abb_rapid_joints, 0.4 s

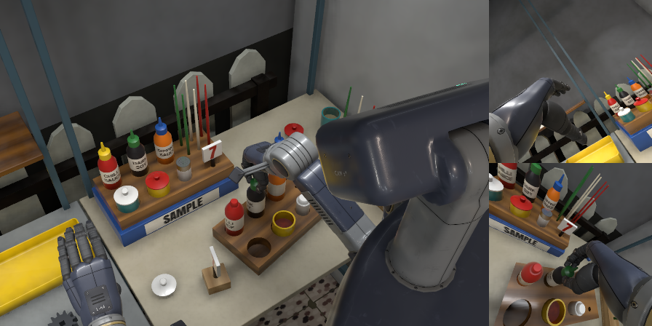R joints 55 7 -49 119 -10 -88 22, 435 -298 141, 4 -2 -100, 87 -50 4, 17, tips 15 30 124, 24 62 125, 6 62 125, -10 42 56, -22 41 51. L joints -46 -9 41 112 82 -24 -71, 507 80 255, 75 -44 -50, -43 25 -87, 96, tips 15 12 123, 21 -106 124, 4 -106 125, -13 -107 122, -28 -104 102. Torso joints 639. Base. Camera 2 336 1070, 39 -54 -75, -81 -59 0
T_ROB_R: MoveAbsJ [55.3,7.3,-48.6,119.1,-9.8,-87.5,21.9], vmax, fine, tool0;
T_ROB_R: g_MoveTo 16.7;
T_ROB_R: Set_thumb [15.3,30.2,123.9];
T_ROB_R: Set_index [23.7,61.6,125.1];
T_ROB_R: Set_middle [6.3,62.3,124.9];
T_ROB_R: Set_ring [-10.1,42.2,56.2];
T_ROB_R: Set_little [-21.8,41.4,50.8];
T_ROB_L: MoveAbsJ [-46.1,-9.4,41.4,111.6,81.6,-24.0,-70.7], vmax, fine, tool0;
T_ROB_L: g_MoveTo 96.0;
T_ROB_L: Set_thumb [15.0,12.0,123.1];
T_ROB_L: Set_index [21.1,-105.7,124.2];
T_ROB_L: Set_middle [4.0,-106.3,125.3];
T_ROB_L: Set_ring [-12.5,-106.9,121.6];
T_ROB_L: Set_little [-28.1,-104.4,102.2];
Set_torso [639.2];
Set_base [0.0,0.0,0.0];

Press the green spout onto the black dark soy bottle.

T_ROB_R: MoveAbsJ [55.2,7.6,-48.4,119.2,-9.5,-88.1,21.8], vmax, fine, tool0;
T_ROB_R: g_MoveTo 19.3;
T_ROB_R: Set_thumb [15.2,28.0,123.9];
T_ROB_R: Set_index [23.8,64.1,125.1];
T_ROB_R: Set_middle [6.3,64.4,124.8];
T_ROB_R: Set_ring [-10.6,41.7,56.8];
T_ROB_R: Set_little [-21.3,41.0,51.6];
T_ROB_L: MoveAbsJ [-46.1,-9.4,41.4,111.6,81.4,-24.1,-70.6], vmax, fine, tool0;
T_ROB_L: Set_middle [4.0,-106.2,125.3];
Set_base [-0.2,-0.1,0.0];
